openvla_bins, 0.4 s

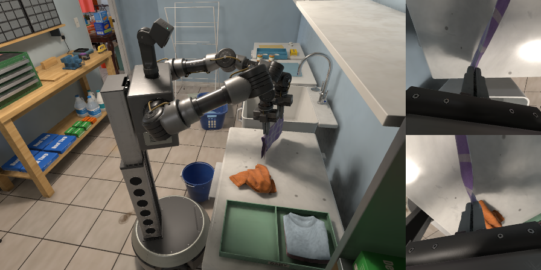R 313 -15 1183, 15 85 51, 85 16 -51, 2. L 420 -104 1297, 14 84 52, -85 -16 50, 2. Base. Camera 1713, -4 -81 -58

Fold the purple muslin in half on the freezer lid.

131 132 126 123 155 136 0 139 134 122 124 156 136 0 128 128 128
